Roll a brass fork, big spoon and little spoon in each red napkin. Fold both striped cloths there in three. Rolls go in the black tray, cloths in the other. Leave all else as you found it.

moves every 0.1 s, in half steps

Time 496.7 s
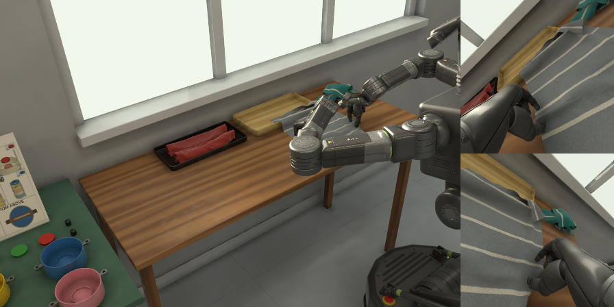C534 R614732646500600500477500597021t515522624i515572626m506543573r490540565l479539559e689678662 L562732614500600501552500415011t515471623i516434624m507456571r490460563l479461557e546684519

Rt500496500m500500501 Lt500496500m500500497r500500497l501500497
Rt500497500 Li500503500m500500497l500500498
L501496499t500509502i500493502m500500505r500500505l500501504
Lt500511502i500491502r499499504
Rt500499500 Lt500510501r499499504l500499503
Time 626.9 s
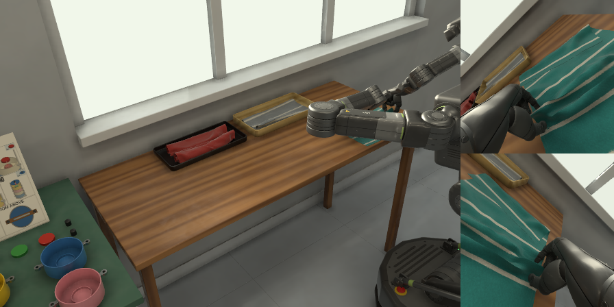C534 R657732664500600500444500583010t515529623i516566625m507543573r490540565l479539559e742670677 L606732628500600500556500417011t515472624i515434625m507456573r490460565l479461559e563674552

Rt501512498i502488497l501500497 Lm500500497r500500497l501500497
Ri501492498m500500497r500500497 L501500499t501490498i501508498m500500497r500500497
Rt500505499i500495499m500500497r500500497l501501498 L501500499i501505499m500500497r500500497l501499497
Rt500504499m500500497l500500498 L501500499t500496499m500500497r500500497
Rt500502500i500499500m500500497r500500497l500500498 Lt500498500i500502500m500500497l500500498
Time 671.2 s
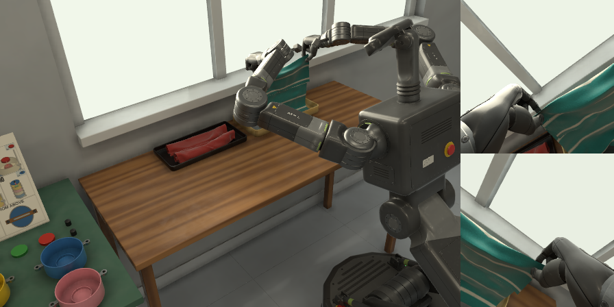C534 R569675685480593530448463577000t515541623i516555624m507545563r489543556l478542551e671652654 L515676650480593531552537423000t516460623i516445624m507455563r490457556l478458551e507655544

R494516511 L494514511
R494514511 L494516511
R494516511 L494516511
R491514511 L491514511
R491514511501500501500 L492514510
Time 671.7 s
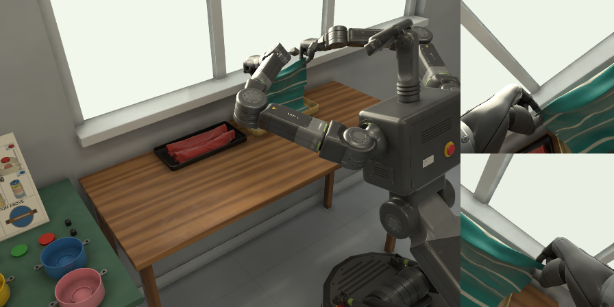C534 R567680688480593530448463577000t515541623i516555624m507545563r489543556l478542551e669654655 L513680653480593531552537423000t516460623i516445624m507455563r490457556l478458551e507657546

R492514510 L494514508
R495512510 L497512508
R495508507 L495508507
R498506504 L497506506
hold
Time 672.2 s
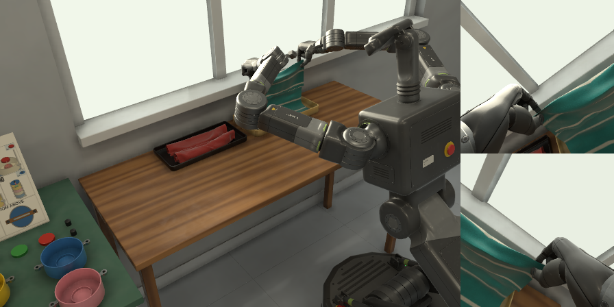C534 R565683691479593531448463577000t515541623i516555624m507545563r489543556l478542551e667656655 L511683656480593531552537423000t516460623i516445624m507455563r490457556l478458551e507659547

hold
R501498499
hold
hold
hold
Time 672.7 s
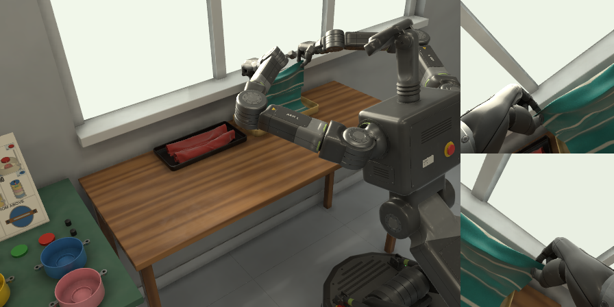C534 R565683691479593531448463577000t515541623i516555624m507545563r489543556l478542551e667656655 L511683656480593531552537423000t516460623i516445624m507455563r490457556l478458551e507659547

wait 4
L501498499
R499500501 L500502500501500501500
R497504503501500501500 L497504503
R497506506503500503500 L496506504503500503500
R497506506 L497506506504500502500
R497504506503500503500 L498506504504500502500
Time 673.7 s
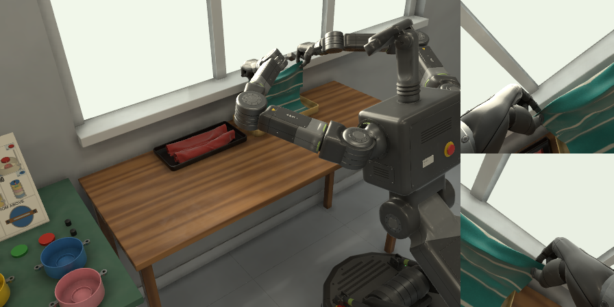C534 R564685692478592532449461577000t515541623i516555624m507545563r489543556l478542551e667657656 L511685657478592532552539424000t516460623i516445624m507455563r490457556l478458551e507660548

R496506504504500502500 L497506506504500502500
R497506506504500502500 L496506504503500503500
R495506507504500502500 L497506506503500503500
R495506507503500503500 L497506506503500503500e503500506
R496506504503500503500 L497506506504500502500
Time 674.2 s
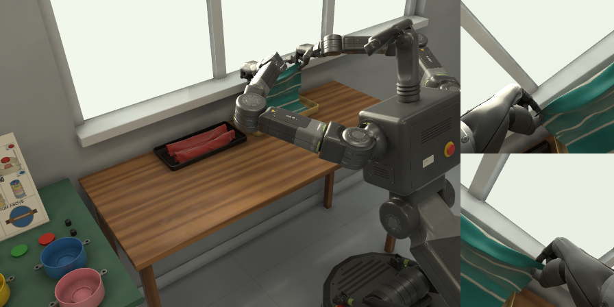C534 R563687694477591534449458575000t515541623i516555624m507545563r489543556l478542551e666659656 L509687659477591535551542425000t516460623i516445624m507455563r490457556l478458551e507662548

R497506506503500503500 L496504504504500502500
R497506506 L496506504504498502500
R497506506504500502500 L497508506503500503500
R496506504 L497508506503500503500
R496506504504500502500 L497506506503500503500
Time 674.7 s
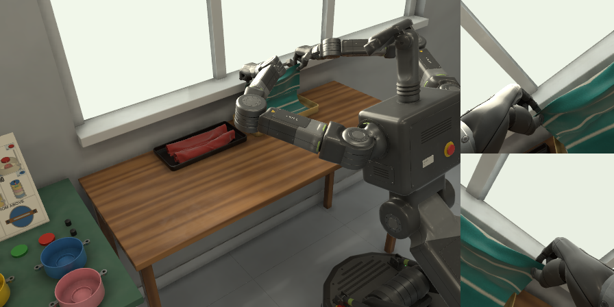C534 R561689696475590537450456574000t515541623i516555624m507545563r489543556l478542551e666661656 L508689661475589537550545426000t516460623i516445624m507455563r490457556l478458551e507663549

R495504507503500503500 L496504504504500502500
R497506506503500503500e497502500 L497506506504500502500
R497506506503500503500 L496506504
R496506504504500502500 L498506504503500503500
R497506506504500502500 L498506504503500503500
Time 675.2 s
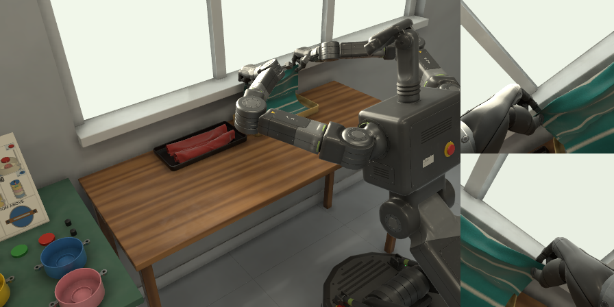C534 R560691698473588539451453573000t515541623i516555624m507545563r489543556l478542551e665662657 L507691662473588539550547427000t516460623i516445624m507455563r490457556l478458551e506665549

R497508506504498502500 L498508504503500503500
R498508504503498503500 L497508503504500502500
R498508504503500503500 L497508503504500502500
R497506503 L497508503504500502500
R497508503503500503500 L498506504503500503500
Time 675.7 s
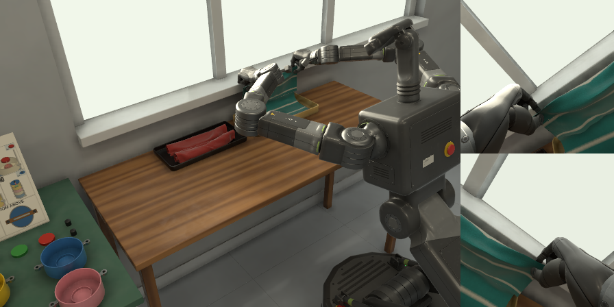C534 R559693700472587541451450572000t515541623i516555624m507545563r489543556l478542551e665664657 L506694664472586542549550429000t516460623i516445624m507455563r490457556l478458551e506667550

R497508503504500502500 L500508503503500503500
R498510504504500502500 L500508503503500503500
R497508503504500502500 L499510501504500502500
R499510501503500503500 L499510501504500502500
R499508501503500503500 L499508501
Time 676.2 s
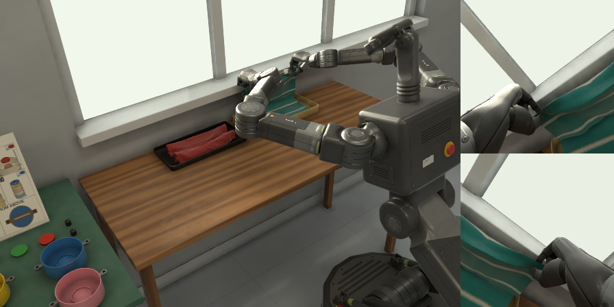C534 R558696701470585543452447570000t515541623i516555624m507545563r489543556l478542551e664666657 L505697665470585544548553430000t516460623i516445624m507455563r490457556l478458551e506670550

R500510503503500503500 L499508501503500503500
R500508503 L499508501
R500510503504500502500 L500510503503500503500
R499508501504500502500 L500508503504500502500
R499510501503500503500 L499510501504500502500
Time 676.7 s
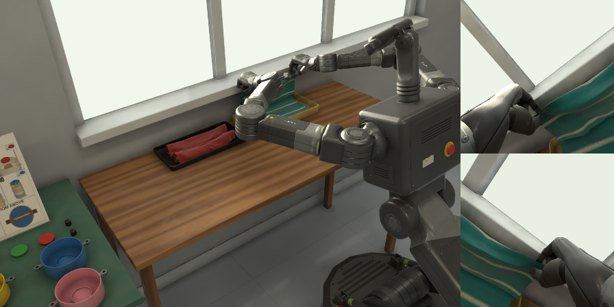C534 R557699702469584545453445569000t515541623i516555624m507545563r489543556l478542551e664669658 L504699666469583546547555431000t516460623i516445624m507455563r490457556l478458551e506672551

R499508501503500503500 L499508501e501504504
R499510501 L499508501503500503500e503502506
R499508501504500502500 L499508501503500503500
R499506501 L499506501
R500504500
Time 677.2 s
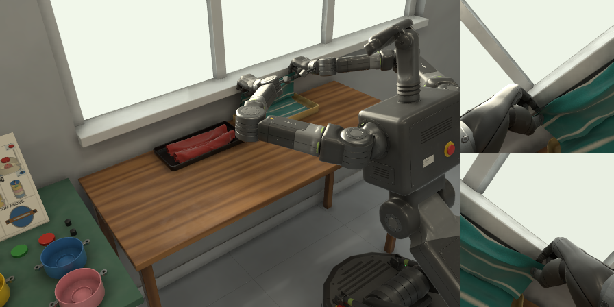C534 R557701703467582547454442568000t515541623i516555624m507545563r489543556l478542551e663671658 L504702667468582548546558432000t516460623i516445624m507455563r490457556l478458551e506673551

L500500500501500501500
L501498499
hold
hold
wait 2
R504500496 L502500496
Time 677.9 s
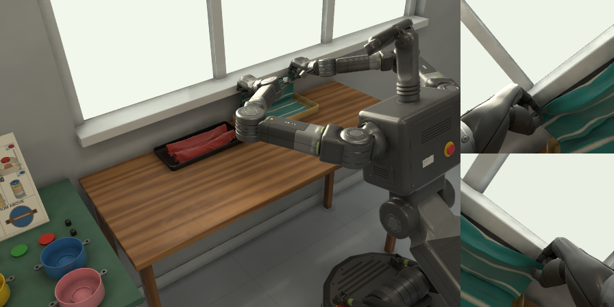C534 R556702703467582547454442568000t515541623i516555624m507545563r489543556l478542551e663672658 L504702667467581548546558433000t516460623i516445624m507455563r490457556l478458551e506674551

R505504493 L503504492499500499500
R508510490e500500500 L505508488
R508512485499500499500 L508510485497500497500
R511514482 L511514482497500497500
R512516481496500498500 L512516481497500497500
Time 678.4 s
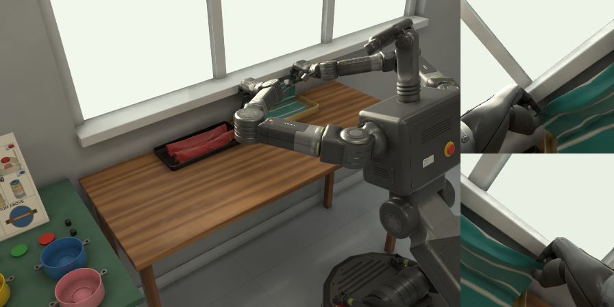C534 R558706700468582547454443568000t515541623i516555624m507545563r489543556l478542551e665672658 L505705664469583547547556432000t516460623i516445624m507455563r490457556l478458551e505674549

R512518481494502497500 L512516481496500498500
R512516481 L512516481494500497500
R512516481496500496500 L512516481494500497500
R514516482 L512516481496500496500
R512516481494500497500 L512514481497500497500
